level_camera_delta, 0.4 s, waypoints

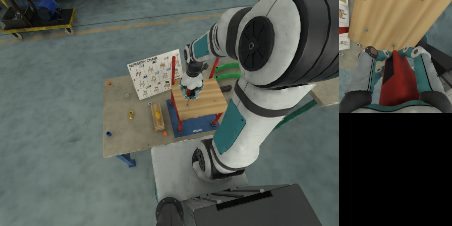R 111 629 455, 5 100 -1, -18 0 -98, 38, tips 0 -27 145, 27 -11 146, 15 22 143, -4 27 143, -23 -1 144. Base. Head -12 62. Camera 1033, 0 88 47, 100 0 0

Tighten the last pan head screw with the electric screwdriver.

R500503499499497500485t500525486i467518477m480480484r500467483l531494482 B500500500 E501500
